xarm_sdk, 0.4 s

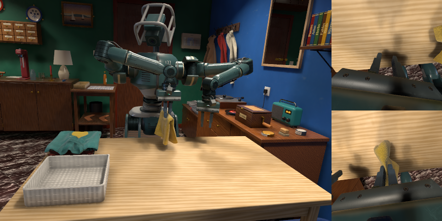R 385 24 962, 0 0 -100, 9 -100 0, 9. L 369 231 908, -1 0 -100, -34 -94 0, 29. Base. Camera 1381 -162 1229, -96 17 -23, 16 99 5
right.set_servo_cartesian([385.1, 24.3, 962.1, 179.8, 0.2, 5.0])
right.set_gripper_position(67)
left.set_servo_cartesian([368.9, 231.3, 908.1, 179.9, 0.3, -19.6])
left.set_gripper_position(226)
base.move(0.0, 0.0, 0.0)

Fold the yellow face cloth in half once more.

right.set_servo_cartesian([385.6, 26.5, 964.1, 179.8, 0.2, 4.9])
right.set_gripper_position(33)
left.set_servo_cartesian([368.8, 231.3, 907.9, 179.9, 0.3, -19.6])
